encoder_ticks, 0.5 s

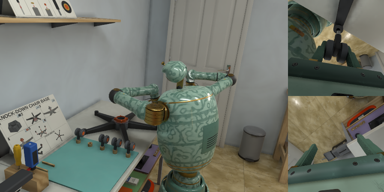R joints 61 113 -37 133 141 -105 61, 328 -429 161, 0 -1 -100, 0 100 -1, 110. L joints 108 6 -89 113 130 -88 -9, 321 -84 107, -26 -21 -94, 64 -77 0, 50. Torso joints 189. Base. Camera -636 1159 791, 64 -70 -32, -72 -69 7
2738,3333,1631,3565,3657,855,2738,110,3281,2116,1036,3332,3525,1047,1947,50,189,0,0,2048

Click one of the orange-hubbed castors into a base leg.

2738,3333,1631,3565,3657,855,2738,110,3261,2110,1019,3333,3497,1059,1953,40,189,0,0,2048
